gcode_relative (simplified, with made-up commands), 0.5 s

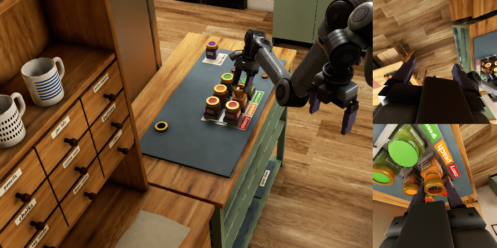R 71 -688 134, 39 4 -92, -9 100 1, 54. L 317 -52 528, 0 0 -100, 0 -100 0, 94. Base. Camera 1069 484 1333, -38 -63 -67, -81 58 -8

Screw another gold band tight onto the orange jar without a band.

T1 G91 G1 X0.0 Y0.0 Z0.0 A0.0 B0.0 C0.0 S43.0
M100 (base) -0.8 -2.8 0.1
